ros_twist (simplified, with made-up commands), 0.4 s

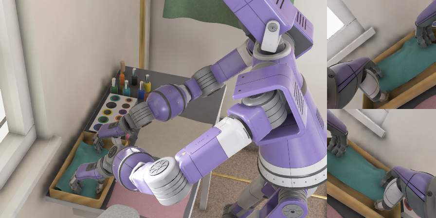R 536 32 22, 8 0 -100, 100 1 8, 42, tips 15 19 124, 21 75 125, 4 76 125, -12 76 122. L 536 213 22, 8 1 -100, -100 0 -8, 42, tips 15 -18 124, 21 -76 125, 4 -75 126, -13 -76 122. Base. Camera 66 1254 1281, 17 -76 -63, -97 -25 4

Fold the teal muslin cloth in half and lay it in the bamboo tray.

right_twist: {linear: {x: 0.022, y: 0.001, z: 0.000}, angular: {x: 0.00, y: 0.00, z: 0.00}}
right_gripper: {position: 0.042}
right_thumb: {thumb_x: 0.000, thumb_y: 0.000, thumb_z: 0.000}
right_index: {index_x: 0.000, index_y: 0.000, index_z: 0.000}
right_middle: {middle_x: 0.000, middle_y: 0.000, middle_z: 0.000}
right_ring: {ring_x: 0.000, ring_y: 0.000, ring_z: 0.000}
left_twist: {linear: {x: 0.022, y: 0.000, z: 0.000}, angular: {x: 0.00, y: 0.00, z: 0.00}}
left_gripper: {position: 0.041}
left_thumb: {thumb_x: 0.000, thumb_y: -0.003, thumb_z: 0.000}
left_index: {index_x: 0.000, index_y: 0.000, index_z: 0.000}
left_middle: {middle_x: 0.000, middle_y: 0.000, middle_z: 0.000}
left_ring: {ring_x: 0.000, ring_y: 0.000, ring_z: 0.000}
cmd_vel: {linear: {x: 0.000, y: 0.000}, angular: {z: 0.000}}
